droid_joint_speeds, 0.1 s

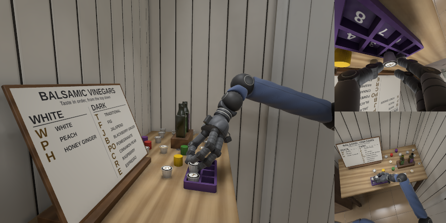R joints 43 43 -44 113 -69 -3 -16, 692 -44 894, 9 73 -67, -92 31 22, 29, tips 0 -27 177, 15 26 178, -15 21 177. Torso joints 696. Base. Camera 336 425 1145, 71 -69 -15, -70 -72 0

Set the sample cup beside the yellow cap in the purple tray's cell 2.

[-0.05, -0.01, -0.02, -0.03, 0.04, -0.03, -0.07, 0.91, 0.000, 0.000, 0.000, 0.000, 0.000, 0.000, 0.000, 0.000, 0.000, 0.001, 0.000, 0.000, 0.00]
